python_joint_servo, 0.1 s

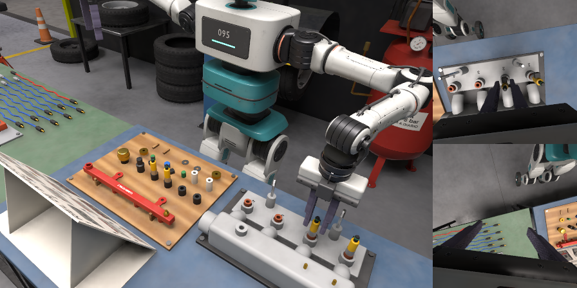R joints 163 75 -134 98 -70 115 -144, 350 -460 308, 0 0 -100, 26 97 0, 128. L joints 83 87 -84 98 89 -89 18, 384 515 81, 0 0 -100, -14 99 0, 29. Torso joints 394. Base. Camera 897 636 651, -61 -53 -60, -67 74 4
right.servo_j([2.850, 1.312, -2.346, 1.711, -1.222, 2.003, -2.521])
right.gripper.move(0.128)
left.servo_j([1.445, 1.519, -1.465, 1.705, 1.560, -1.555, 0.321])
left.gripper.move(0.029)
torso.move(0.394)
base.move(0.000, 0.000, 0.000)

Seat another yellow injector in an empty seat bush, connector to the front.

left.servo_j([1.486, 1.515, -1.412, 1.707, 1.574, -1.648, 0.328])
